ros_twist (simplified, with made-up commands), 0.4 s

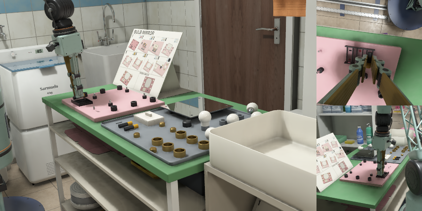R 379 -370 63, 9 -1 -100, 1 100 0, 13. Base. Camera -164 -1891 430, 50 82 -27, 84 -53 -7

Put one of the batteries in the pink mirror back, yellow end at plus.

twist: {linear: {x: -0.005, y: -0.001, z: -0.014}, angular: {x: 0.00, y: 0.07, z: 0.00}}
gripper: {position: 0.007}
cmd_vel: {linear: {x: 0.000, y: 0.000}, angular: {z: 0.000}}
